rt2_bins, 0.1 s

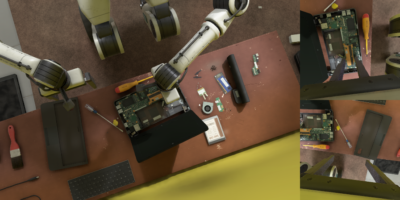R 361 -290 551, 0 0 -100, -1 -100 0, 128. L 451 14 467, 0 0 -100, -99 -10 0, 39. Camera 610 -95 1523, -14 5 -99, 32 95 0

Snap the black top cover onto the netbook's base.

0 137 115 124 128 128 126 78 128 141 136 128 128 128 178
